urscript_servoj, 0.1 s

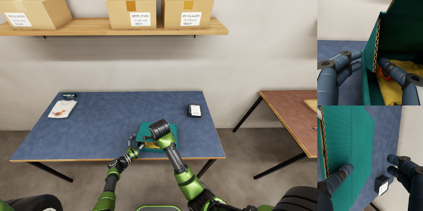R joints -32 7 110 -2 -112 23, 535 13 236, 70 10 -71, 70 10 71, 60, tips 0 -39 145, 12 38 147, -12 39 146. L joints 8 -3 62 106 -65 -36, 571 145 105, 98 -21 1, -21 -98 -2, 27, tips 0 23 145, 12 -22 147, -12 -22 147. Torso joints 749. Base. Head 0 48. Camera 112 1 953, 67 0 -74, 0 -100 0
servoj([-0.5615, 0.1275, 1.9117, -0.0353, -1.9539, 0.4052]) # right
rq_move(133) # right
set_thumb([0.000, -0.039, 0.145]) # right
set_index([0.012, 0.038, 0.147]) # right
set_middle([-0.012, 0.039, 0.146]) # right
servoj([0.1401, -0.0572, 1.0820, 1.8579, -1.1348, -0.6338]) # left
rq_move(200) # left
set_thumb([0.000, 0.023, 0.145]) # left
set_index([0.012, -0.022, 0.147]) # left
set_middle([-0.012, -0.022, 0.147]) # left
set_torso([0.749])
set_base([0.000, 0.000, 0.0000])
set_head([0.0008, 0.8366])

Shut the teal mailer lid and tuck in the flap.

servoj([-0.5675, 0.1277, 1.9129, -0.0366, -1.9566, 0.4193]) # right
set_index([0.012, 0.038, 0.146]) # right
set_middle([-0.012, 0.038, 0.146]) # right
servoj([0.1567, -0.1055, 1.1322, 1.8473, -1.1479, -0.6279]) # left
rq_move(198) # left
set_thumb([0.000, 0.022, 0.145]) # left
